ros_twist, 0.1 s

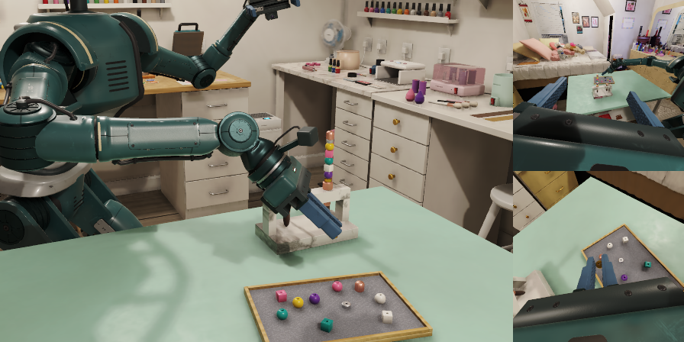R 601 -437 117, 73 -4 -68, -5 -100 0, 13. L 450 288 421, 27 -96 -10, -95 -24 -22, 110. Base. Camera 569 -1219 470, -11 94 -32, 99 11 0

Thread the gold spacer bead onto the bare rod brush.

right_twist: {linear: {x: -0.123, y: 0.156, z: 0.119}, angular: {x: -0.01, y: -0.04, z: 0.45}}
right_gripper: {position: 0.009}
left_twist: {linear: {x: 0.000, y: 0.000, z: 0.000}, angular: {x: 0.00, y: 0.00, z: 0.00}}
left_gripper: {position: 0.110}
cmd_vel: {linear: {x: 0.000, y: 0.000}, angular: {z: 0.00}}
